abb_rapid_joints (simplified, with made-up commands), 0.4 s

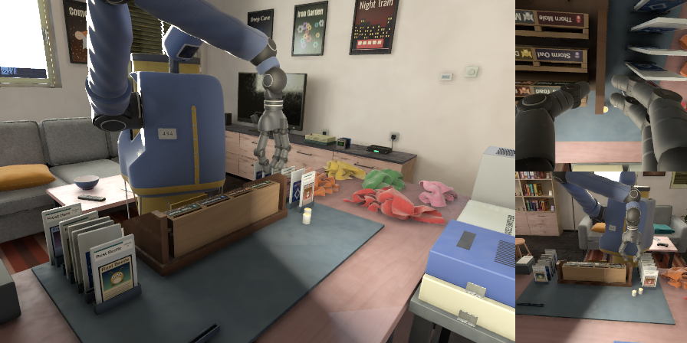R joints 127 1 -97 115 -65 30 96, 479 230 180, -1 3 -100, -40 92 3, 30, tips 0 -28 177, 15 24 178, -15 25 178. Torso joints 468. Base. Camera 1341 -219 436, -87 40 -28, 41 91 4
MoveAbsJ [127.4,0.6,-97.0,115.1,-64.6,30.2,96.3], v10, fine, tool0;
g_MoveTo 29.6;
Set_thumb [0.0,-27.6,176.7];
Set_index [15.2,24.5,178.0];
Set_middle [-15.2,24.6,177.8];
Set_torso [468.0];
Set_base [0.0,0.0,0.0];

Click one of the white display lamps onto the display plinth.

MoveAbsJ [127.6,-5.9,-98.8,102.2,-67.8,33.5,106.7], v200, fine, tool0;
g_MoveTo 35.7;
Set_thumb [0.0,-30.1,176.5];
Set_index [15.2,28.1,178.0];
Set_middle [-15.2,28.2,177.8];
